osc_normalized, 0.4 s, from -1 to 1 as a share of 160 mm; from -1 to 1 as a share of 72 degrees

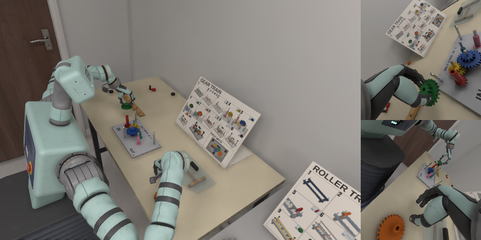R 370 -255 88, 1 1 -100, 17 99 1, 28, tips 13 19 105, 20 60 105, 5 60 105. L 455 251 123, 0 1 -100, -93 36 1, 26, tips 13 -20 104, 20 -58 105, 5 -59 105. Base. Camera 58 -768 807, 49 65 -59, 82 -56 7

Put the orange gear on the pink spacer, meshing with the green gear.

[-0.020, -0.196, -0.123, -0.006, 0.001, -0.023, 0.31, 0.000, 0.000, 0.000, 0.000, 0.000, 0.000, 0.000, 0.000, 0.000, -0.027, -0.586, 0.018, 0.000, -0.002, 0.164, 0.72, 0.000, 0.000, 0.000, 0.000, 0.000, 0.000, 0.000, 0.000, 0.000, 0.000, 0.000, 0.000]
